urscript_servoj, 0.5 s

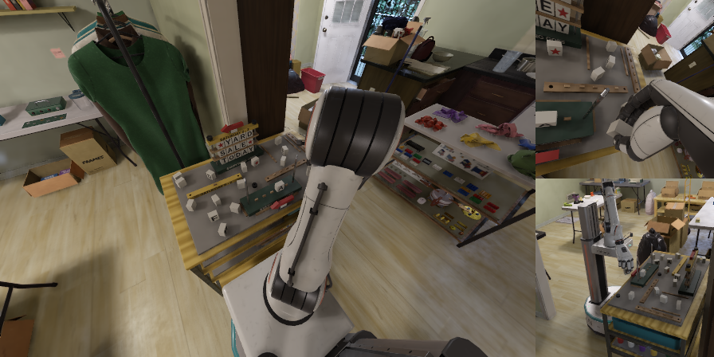R joints 52 10 118 9 29 -36, 423 -395 171, -13 8 -99, 79 -59 -15, 22, tips 21 45 176, 33 88 178, 8 88 178, -14 61 79, -31 59 72. Torso joints 540. Base. Head -31 49. Camera 7 114 804, 56 -34 -75, -52 -85 0
servoj([0.9072, 0.1792, 2.0541, 0.1499, 0.5125, -0.6268])
rq_move(214)
set_thumb([0.021, 0.045, 0.176])
set_index([0.033, 0.088, 0.178])
set_middle([0.008, 0.088, 0.178])
set_ring([-0.014, 0.061, 0.079])
set_little([-0.031, 0.059, 0.072])
set_torso([0.540])
set_base([0.000, 0.000, 0.0000])
set_head([-0.5477, 0.8503])

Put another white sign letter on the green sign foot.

servoj([0.7912, 0.1016, 2.1539, -0.4035, 0.4636, 0.3334])
rq_move(242)
set_thumb([0.024, 0.070, 0.168])
set_index([0.031, 0.073, 0.174])
set_middle([0.008, 0.076, 0.173])
set_ring([-0.015, 0.061, 0.079])
set_little([-0.030, 0.059, 0.072])
